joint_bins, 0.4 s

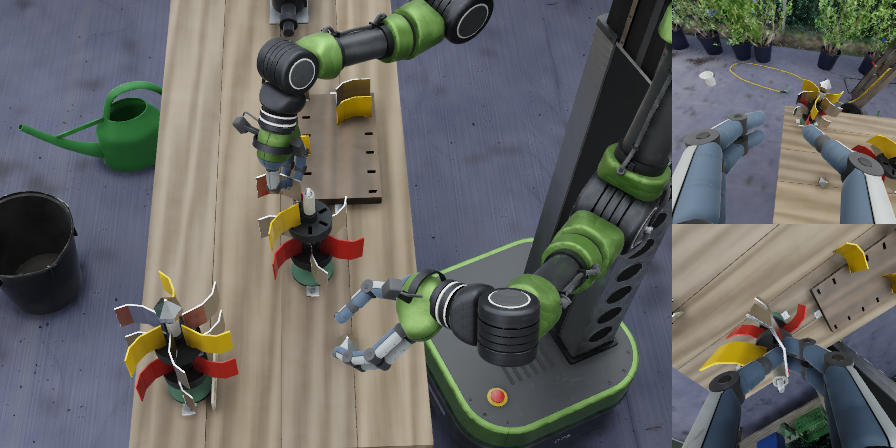R joints -12 12 94 17 -78 154, 552 -93 252, -13 -4 -99, -77 -63 13, 0, tips 0 -7 144, 12 6 146, -12 7 146. L joints 28 13 104 69 -104 47, 622 303 424, 78 -28 -56, -34 -94 0, 40, tips 0 29 145, 12 -28 147, -12 -28 147. Torso joints 840. Base. Camera 873 844 1543, -23 -52 -82, -91 41 -1

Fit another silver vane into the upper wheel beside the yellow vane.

127 131 122 126 131 134 1 128 128 128 128 128 128 128 128 128 128 128 128 128 128 128 80 128 128 128 128 128 128 128 128 128 128 128 128 128
